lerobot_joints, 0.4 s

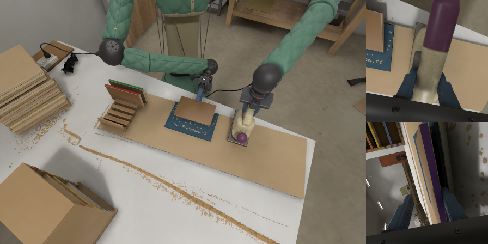R joints 73 16 -111 107 4 -114 30, 729 26 857, 86 -40 -31, -28 13 -95, 50. L joints 93 39 -101 86 -87 81 -158, 895 220 990, 0 0 -100, 42 91 0, 34. Torso joints 721. Base. Camera 1306 -76 1669, -49 1 -87, 8 100 -3
{"right_j1.pos": 72.6, "right_j2.pos": 16.3, "right_j3.pos": -110.9, "right_j4.pos": 107.2, "right_j5.pos": 4.3, "right_j6.pos": -113.6, "right_j7.pos": 30.0, "right_grip.pos": 46, "left_j1.pos": 93.1, "left_j2.pos": 38.5, "left_j3.pos": -101.2, "left_j4.pos": 85.7, "left_j5.pos": -87.4, "left_j6.pos": 80.6, "left_j7.pos": -158.2, "left_grip.pos": 31, "t1.pos": 721.1, "forward.pos": 0.0, "left.pos": 0.0, "turn_left.pos": 0.0}

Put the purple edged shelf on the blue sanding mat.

{"right_j1.pos": 72.7, "right_j2.pos": 16.4, "right_j3.pos": -110.8, "right_j4.pos": 107.0, "right_j5.pos": 4.3, "right_j6.pos": -113.3, "right_j7.pos": 29.8, "right_grip.pos": 82, "left_j1.pos": 93.3, "left_j2.pos": 38.5, "left_j3.pos": -101.1, "left_j4.pos": 85.7, "left_j5.pos": -87.3, "left_j6.pos": 80.9, "left_j7.pos": -158.3, "left_grip.pos": 22, "t1.pos": 721.5, "forward.pos": 0.0, "left.pos": 0.0, "turn_left.pos": 0.0}
